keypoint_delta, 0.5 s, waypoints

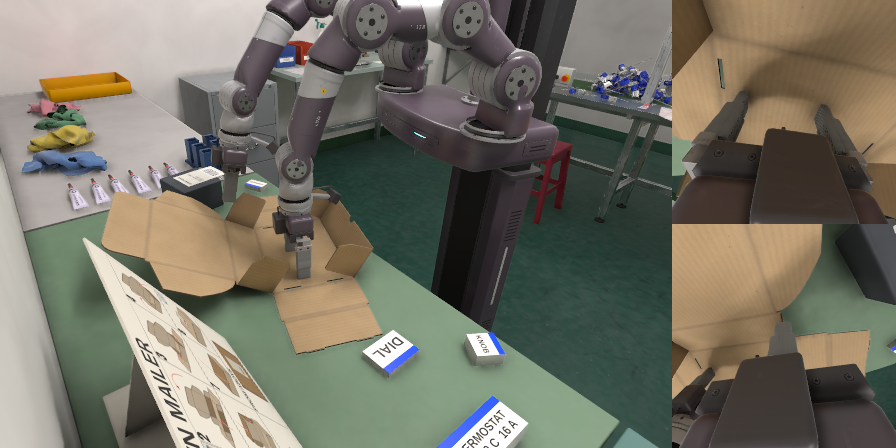R -238 450 875, -17 98 -11, -31 5 95, 0. L -71 531 744, 0 100 0, -32 0 95, 94. Base. Camera 545, 1 51 86, 100 -2 0

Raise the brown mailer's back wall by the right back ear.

R523496507511502507511502507 L499513501501502500504498492 B500500500
